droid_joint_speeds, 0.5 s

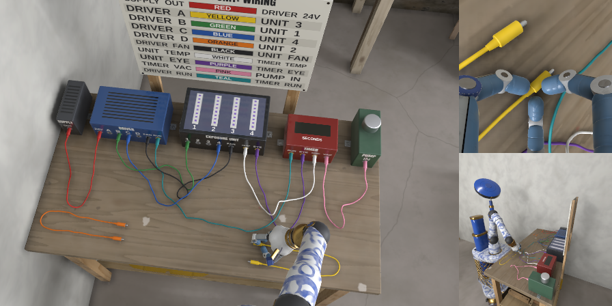R joints 18 11 0 123 38 63 -68, 406 32 8, 2 57 -82, 89 36 28, 16, tips 0 -16 133, 14 8 133, -14 9 133. Torso joints 367. Base. Camera 45 97 1478, 41 4 -91, 12 -99 0

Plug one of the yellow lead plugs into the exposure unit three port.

[0.00, 0.00, 0.00, 0.00, 0.00, -0.01, 0.00, 0.96, 0.000, 0.002, 0.000, -0.003, 0.000, 0.000, 0.012, -0.007, 0.000, 0.000, 0.000, 0.000, 0.000]
